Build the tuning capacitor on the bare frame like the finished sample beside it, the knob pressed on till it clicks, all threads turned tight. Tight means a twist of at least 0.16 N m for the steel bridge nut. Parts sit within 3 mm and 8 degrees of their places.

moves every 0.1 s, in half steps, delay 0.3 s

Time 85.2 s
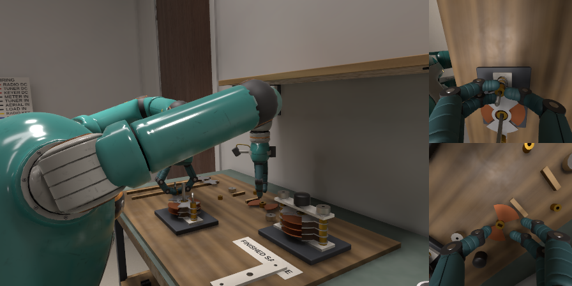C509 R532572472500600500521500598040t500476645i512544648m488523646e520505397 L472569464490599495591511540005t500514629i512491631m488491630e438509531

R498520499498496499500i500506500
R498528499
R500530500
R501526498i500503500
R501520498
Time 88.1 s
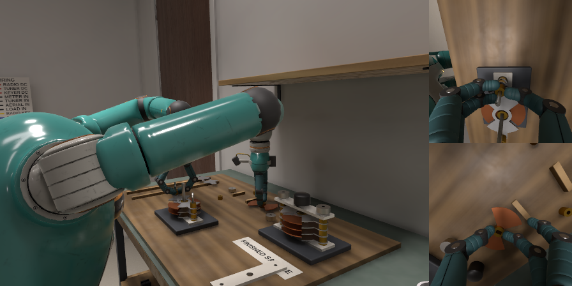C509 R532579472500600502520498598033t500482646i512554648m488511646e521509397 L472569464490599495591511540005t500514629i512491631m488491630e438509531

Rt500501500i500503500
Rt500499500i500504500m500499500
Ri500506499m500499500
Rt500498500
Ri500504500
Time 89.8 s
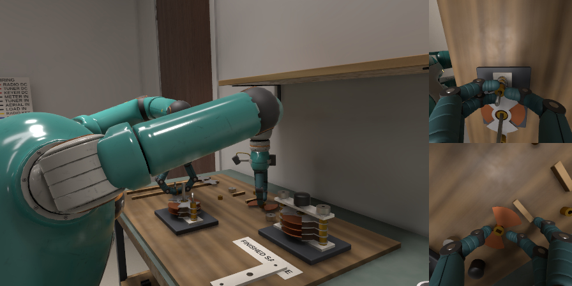C509 R532578471500600500519500598048t500476645i512565648m488517646e521509398 L472569464490599495591511540005t500514629i512491631m488491630e438509531

Ri500502499
Ri500506498
Ri500507497
Ri500507497
Ri500506498
hold
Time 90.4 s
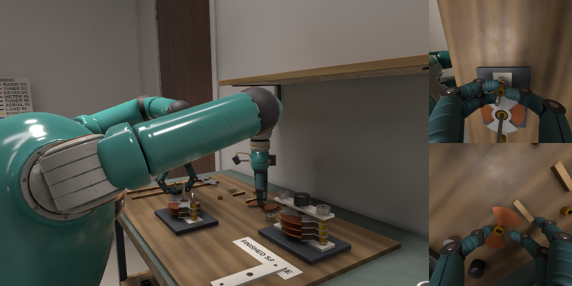C509 R532578471500600500519500598052t500476645i512568647m488522646e521509398 L472569464490599495591511540005t500514629i512491631m488491630e438509531

hold
Ri500503499
Ri500503499
Ri500503499
Ri500503499
Ri500503499
hold
Ri500503499
hold
R499502498500504500500
R497504495500506500500
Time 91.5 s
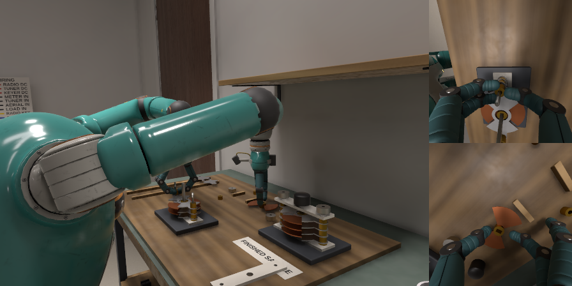C509 R532578471500600500519500598059t500476645i512583642m488522646e521509398 L472569464490599495591511540005t500514629i512491631m488491630e438509531

R499508496
R501510498
R500508500
R500506500
hold
hold
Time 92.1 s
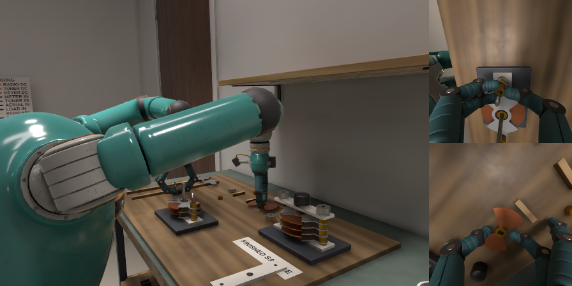C509 R532579471500600500522500598060t500476645i512584642m488522646e521509397 L472569464490599495591511540005t500514629i512491631m488491630e438509531

hold
Rt500504501m500497501
hold
Rt500505500
Rt500504500m500496500
Rm500495500
Rt500502500
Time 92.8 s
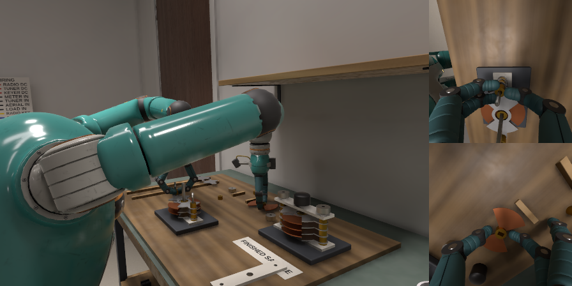C509 R532580471500600500522500598057t500478646i512584642m488521647e521510397 L472569464490599495591511540005t500514629i512491631m488491630e438509531

Rm500495499
Rm500494499 Lt500496499
Rm500493498
Rt500501499m500493498
hold
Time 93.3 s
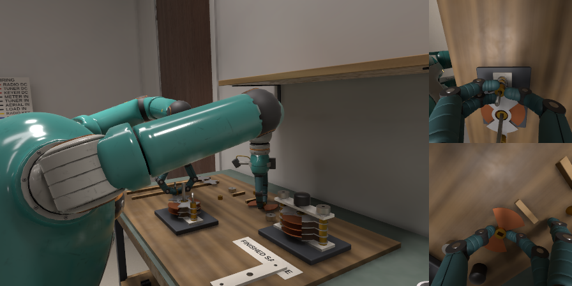C509 R532580471500600500522500598050t500482646i512584642m488516647e521510397 L472569464490599495591511540005t500514629i512491631m488491630e438509531

Rt500503498
R500498500t500504498 Lt500497498m500504497
R500490500t500505498 L500502500t500499499i500501499m500501499
R498478499502498501500t500506498 Lt500501500i500499500m500499500
R487468496502490501500 L500492500t500502500i500498500m500498500
